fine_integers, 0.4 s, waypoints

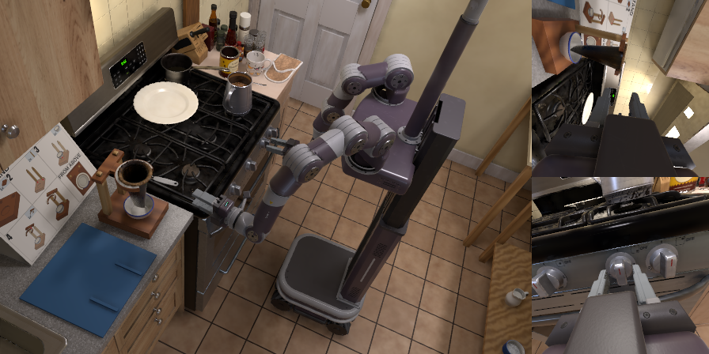R 458 -128 849, 98 -2 -19, -3 -100 -1, 44. L 507 513 1162, 99 -13 -2, 2 2 100, 36. Base. Camera 110 1329 2355, 15 -64 -76, -92 -37 13
45786,-12802,84946,24109,-384,19957,4389,50702,51308,116241,12639,11421,10883,3584,0,0,0

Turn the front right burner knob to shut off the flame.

41059,-12698,88762,24125,-364,19938,4389,50649,51335,116251,12636,11421,10882,3584,10,8,0
